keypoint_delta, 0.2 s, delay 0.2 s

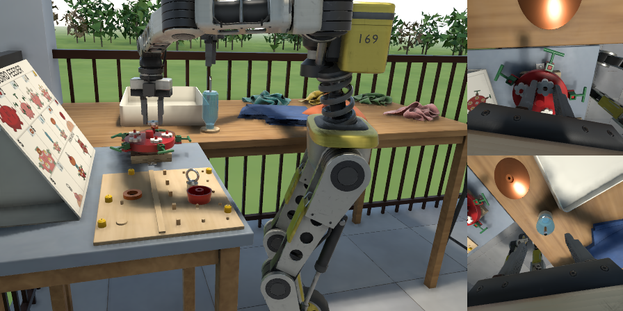R -75 116 1331, 0 100 0, 10 0 99, 76. L -228 267 1080, 0 100 0, 100 0 1, 32. Base. Camera 1163, 1 32 95, 100 -3 0

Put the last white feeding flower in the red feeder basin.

R500500500500500500500500499 L501517499467501501532501501 B500500500
